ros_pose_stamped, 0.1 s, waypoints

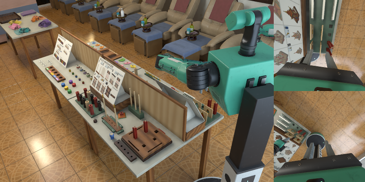R 450 -364 1317, 0 0 -100, -31 -95 0, 38. L 504 -47 1061, -1 1 -100, 28 -96 -1, 44. Base. Camera -890 766 2166, 81 -16 -57, -24 -97 -7
right_pose: {position: {x: 0.4498, y: -0.3644, z: 1.3172}, orientation: {x: -0.988, y: 0.155, z: 0.000, w: 0.001}}
right_gripper: {position: 0.0377}
left_pose: {position: {x: 0.5041, y: -0.0473, z: 1.0608}, orientation: {x: -0.990, y: -0.143, z: 0.003, w: 0.003}}
left_gripper: {position: 0.0437}
base: {forward: 0.0000, left: 0.0000, turn_left: 0.000}

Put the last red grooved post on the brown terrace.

right_pose: {position: {x: 0.4497, y: -0.3642, z: 1.3172}, orientation: {x: -0.988, y: 0.155, z: 0.000, w: 0.001}}
left_pose: {position: {x: 0.5122, y: -0.1060, z: 1.0144}, orientation: {x: -0.983, y: -0.183, z: 0.000, w: 0.003}}
